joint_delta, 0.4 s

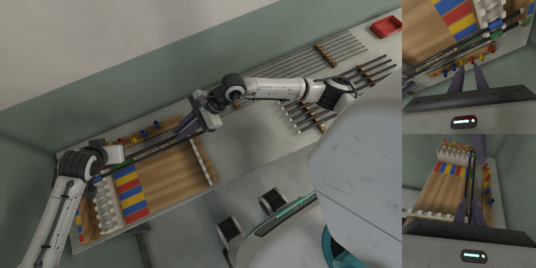R joints 64 19 -68 89 -100 55 -25, 509 123 106, 14 74 -65, 99 -12 7, 17. L joints 102 65 -104 103 80 -61 17, 569 329 127, 48 -9 -87, 38 92 11, 28. Torso joints 269. Base. Camera 201 147 775, 37 -13 -92, -50 -86 -8

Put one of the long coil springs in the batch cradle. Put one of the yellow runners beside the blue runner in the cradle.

R460686547612570515398501 L446501478596284586843500
